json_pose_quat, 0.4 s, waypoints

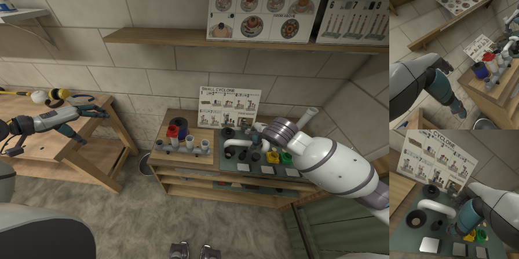R 562 -257 183, 1 0 -100, 98 -20 1, 63, tips 21 16 154, 30 100 155, 6 99 155. L 444 482 336, 36 -20 -91, -79 45 -42, 119, tips 21 14 152, 30 -130 154, 6 -130 154. Base. Camera 121 8 754, 65 7 -75, 11 -99 0
{"right": {"position": [0.562, -0.257, 0.183], "rotation": [0.003, 0.775, 0.632, 0.003], "gripper": 0.063, "thumb": [0.021, 0.016, 0.154], "index": [0.030, 0.100, 0.155], "middle": [0.006, 0.099, 0.155]}, "left": {"position": [0.444, 0.482, 0.336], "rotation": [0.108, -0.490, 0.845, -0.183], "gripper": 0.119, "thumb": [0.021, 0.014, 0.152], "index": [0.030, -0.130, 0.154], "middle": [0.006, -0.130, 0.154]}, "base": [0.000, 0.000, 0.000]}

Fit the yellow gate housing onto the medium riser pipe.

{"right": {"position": [0.563, -0.412, 0.130], "rotation": [0.002, 0.862, 0.507, -0.002], "index": [0.030, 0.099, 0.155]}, "left": {"position": [0.444, 0.482, 0.334], "rotation": [0.108, -0.490, 0.846, -0.182]}}
